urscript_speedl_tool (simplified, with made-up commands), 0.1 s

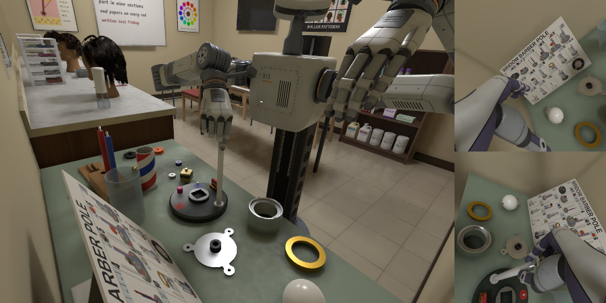R -2 248 561, 0 100 0, 16 0 -99, 8, tips 18 29 125, 16 59 126, 7 45 70, -10 42 61, -22 40 56. L 207 87 367, 0 100 0, 80 0 60, 96, tips 15 12 123, 21 -106 124, 4 -106 125, -13 -107 122, -28 -104 102. Base. Camera 470, 2 44 90, 100 -5 0

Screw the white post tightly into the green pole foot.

right: speedl(in_tool([0.000, 0.000, 0.000, 0.00, 0.00, 0.00]), a=5)
right: rq_move(229)
right: set_thumb([-0.044, 0.009, 0.002])
right: set_index([0.040, -0.011, 0.000])
right: set_middle([0.000, 0.000, 0.000])
right: set_ring([0.000, 0.000, 0.000])
right: set_little([0.000, 0.000, 0.000])
left: speedl(in_tool([0.000, 0.000, 0.000, 0.00, 0.00, 0.00]), a=5)
left: rq_move(0)
left: set_thumb([0.000, 0.000, 0.000])
left: set_index([0.000, 0.000, 0.000])
left: set_middle([0.000, 0.000, 0.000])
left: set_ring([0.000, 0.000, 0.000])
left: set_little([0.000, 0.000, 0.000])
set_base([0.000, 0.000, 0.00])
